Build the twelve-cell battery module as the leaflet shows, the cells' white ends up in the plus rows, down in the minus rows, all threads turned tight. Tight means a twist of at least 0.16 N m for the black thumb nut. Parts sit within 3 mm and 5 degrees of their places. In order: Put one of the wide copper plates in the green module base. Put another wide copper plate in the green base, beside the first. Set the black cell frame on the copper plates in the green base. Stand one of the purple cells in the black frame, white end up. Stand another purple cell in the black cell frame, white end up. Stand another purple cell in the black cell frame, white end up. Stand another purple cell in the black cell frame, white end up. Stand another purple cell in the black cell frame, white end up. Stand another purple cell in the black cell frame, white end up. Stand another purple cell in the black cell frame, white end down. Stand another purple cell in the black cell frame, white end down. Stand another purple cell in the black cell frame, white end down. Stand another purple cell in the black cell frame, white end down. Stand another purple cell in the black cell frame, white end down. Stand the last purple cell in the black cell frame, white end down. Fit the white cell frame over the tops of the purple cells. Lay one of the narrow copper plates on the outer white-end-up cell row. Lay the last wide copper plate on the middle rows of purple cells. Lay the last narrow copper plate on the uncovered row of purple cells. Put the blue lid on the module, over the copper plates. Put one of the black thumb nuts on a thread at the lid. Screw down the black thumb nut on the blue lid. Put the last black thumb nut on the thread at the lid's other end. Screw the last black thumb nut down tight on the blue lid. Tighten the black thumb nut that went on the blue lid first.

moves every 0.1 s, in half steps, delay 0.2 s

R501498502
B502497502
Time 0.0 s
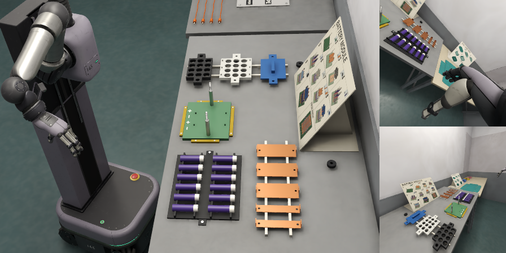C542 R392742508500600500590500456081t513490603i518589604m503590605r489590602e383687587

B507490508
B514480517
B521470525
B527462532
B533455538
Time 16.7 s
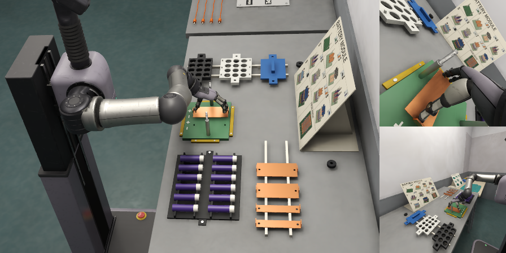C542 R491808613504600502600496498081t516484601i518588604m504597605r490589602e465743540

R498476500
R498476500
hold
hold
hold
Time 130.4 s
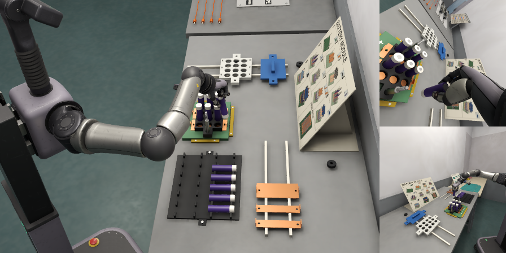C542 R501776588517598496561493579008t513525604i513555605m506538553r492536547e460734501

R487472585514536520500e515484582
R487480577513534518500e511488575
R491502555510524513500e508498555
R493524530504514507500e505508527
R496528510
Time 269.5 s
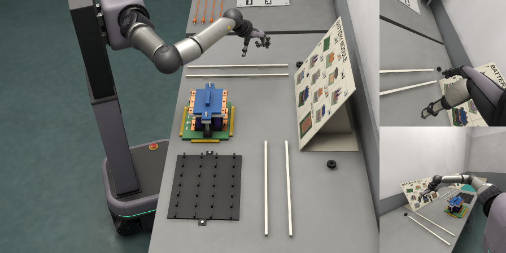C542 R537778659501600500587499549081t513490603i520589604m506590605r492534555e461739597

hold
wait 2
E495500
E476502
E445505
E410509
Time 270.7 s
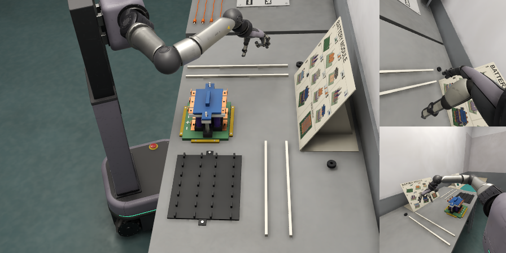C542 R536778659501600500587499549081t513490603i520589604m506590605r492534555e461739597

E433506
hold
hold
hold
hold
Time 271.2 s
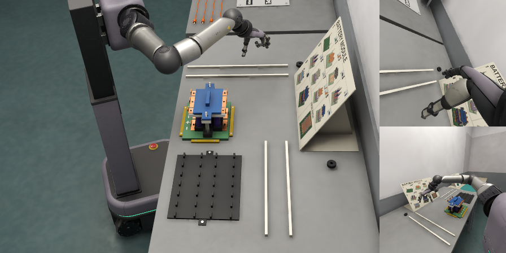C542 R536778659501600500587499549081t513490603i520589604m506590605r492534555e461739597

hold
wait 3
R511508514500504500500t500511501i500491501m500493500
R525518527500508500500t500516501i500486501m500487500
R547532544500514500500i500487500m500487500
R562542556500520500500t499511500i500489500m500488500
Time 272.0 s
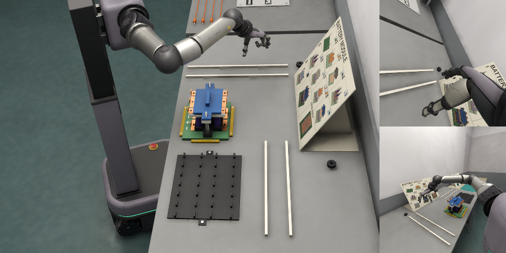C542 R538779660501600500588499547070t513499605i520580606m505583605r492534555e463738598

R573552568500524500500i500495500m500488500
R578556572500524500500t500506500i500495500m500495500
R581558573500524500500i500495500m500495500
R584558566500522500500t501511499i499495500m500497500r500500499e582500595
R590558546500518500500t500501500i500498500m500498500r500499500
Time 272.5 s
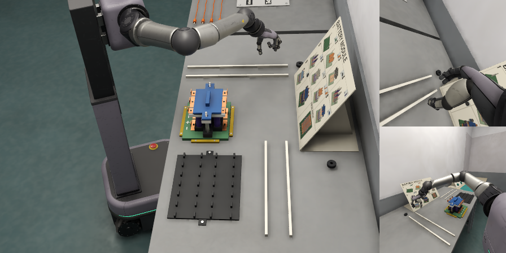C542 R553790673500600500594500533045t513511605i520569605m505569605r492534555e480730613

R600556524t500511498i499494499m500494499r500500499
R603554504t499496500i500501500m500499500r500500501
R597550495i500501500m500501500
R579542492
R559530493
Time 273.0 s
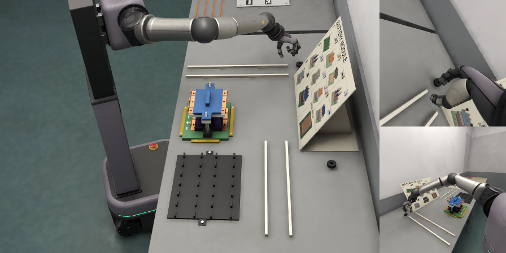C542 R574802679499600500597501525038t512515604i520566605m505565605r492534555e493735631

R533516497
hold
hold
hold
hold
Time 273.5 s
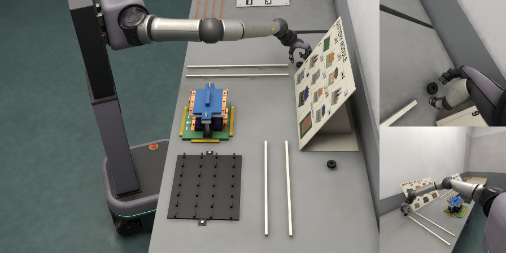C542 R582807678500600500597500525042t512512604i520566605m505567605r492534556e496740638

hold
hold
hold
hold
R497496499
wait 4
R501508506
R501518509
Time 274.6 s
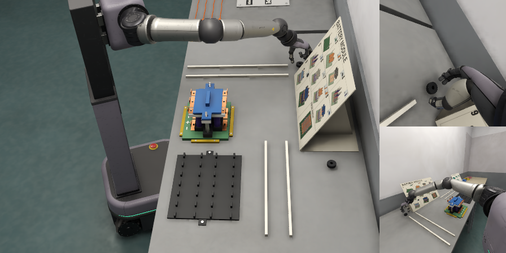C542 R582806678500600500597500525042t512512604i520566605m505567605r492534556e496740638

R501528509
R499528505
R499520503
hold
hold
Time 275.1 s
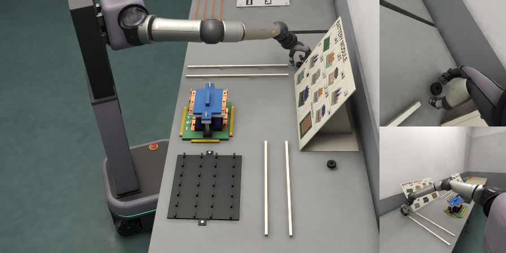C542 R582812679500600500597500525042t512512604i520566605m505567605r492534556e497743640

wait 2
Rt501505500i500495500m500496500
hold
Rt500505500i500495500m500495500
Rt500504500i500496500m500496500
Rt500503500i500496500m500496500
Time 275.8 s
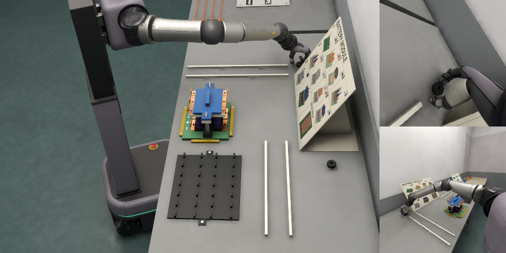C542 R582812679500600500597500525034t513516604i520562605m505563605r492534556e497743640

Rt500503500i500496500m500496500
Rt500503500i500495500m500496500
Rt500504500i500495500m500496500
Rt500499500i500501500m500496500
Rt500503500i500499500m500499500
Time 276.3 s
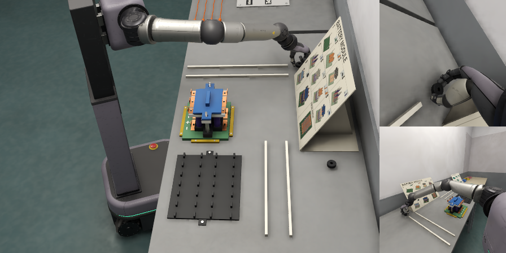C542 R582812679500600500597500525025t513519604i520557605m505558605r492534556e497743640

Rt501509498i500496499m500498499r500500498
Rt501511498
Rt500508498r500500497
Rt500508498m500496498
Rr500500498
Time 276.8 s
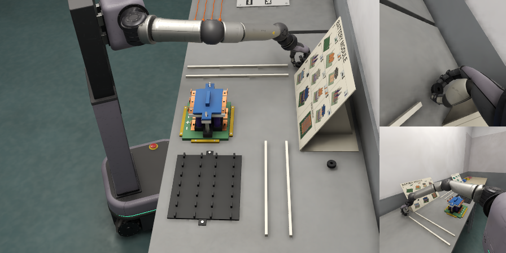C542 R582812679500600500597500525023t513521604i520556606m505557605r492534554e497743640

Ri499495499r500500498
Rt501508498r500500498
hold
R496486500r500500498
R492468502e496490486
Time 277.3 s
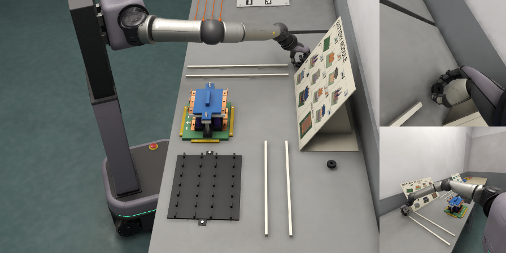C542 R582812679500600500597500525023t513521604i520556606m506557605r492534551e497743640

R474450504
R448438506m500497499r500501498
R418434507
R397434510t501509498
R388432508500496500500t501510498i499495498m500496499r500501499
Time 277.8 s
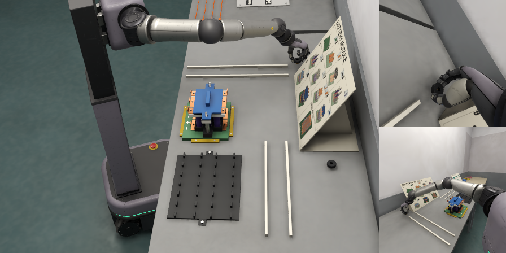C542 R577804680500600500597500525023t513521604i520556606m506557605r492535548e494736633

R390428503501488502500t501511498i499494498m500495499e445464423
R397422496501480502500t501512497r500501499e439476420
R401416489499472503500i499493498m499494498e438490423
R409418489498470501500t501512497e441496433
R421426489498470501500e446498444
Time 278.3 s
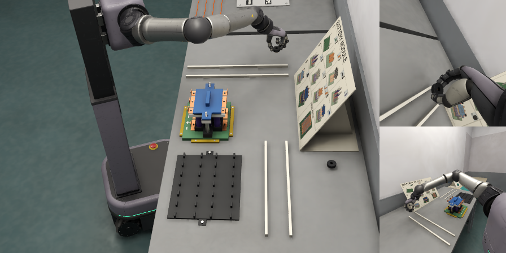C542 R555789680501600500595499532022t513521604i520556605m506557605r492536547e482728616

R442446493499478503500
R467468496499486503500
R486486499
hold
hold
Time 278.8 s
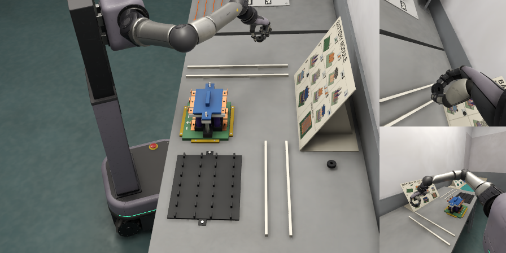C542 R542777678500600500588500548022t513521604i520555605m505556605r492536547e474728608

hold
B498500496
B490502484
B480504467
B470506450
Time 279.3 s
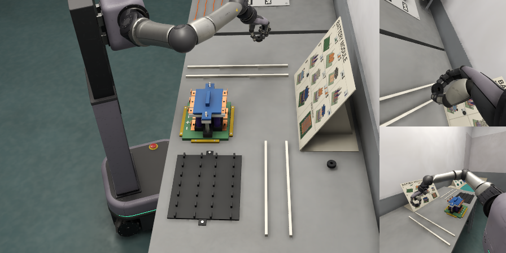C542 R541777676499600500588501547022t513521604i520555605m505556605r492536547e471727607

R488494500501500497500 B464507438
B460508431
R500500503 B459508430
B461508434
B467507444
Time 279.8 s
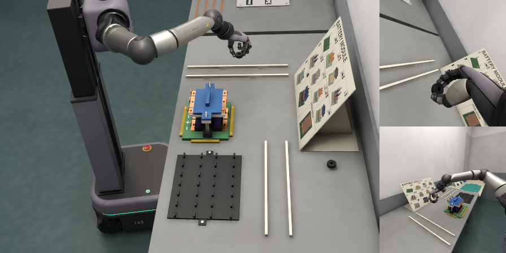C542 R515777646500600500596500527022t513521604i520555605m505556605r492536547e433728594

B476505459
B487502477
hold
hold
hold
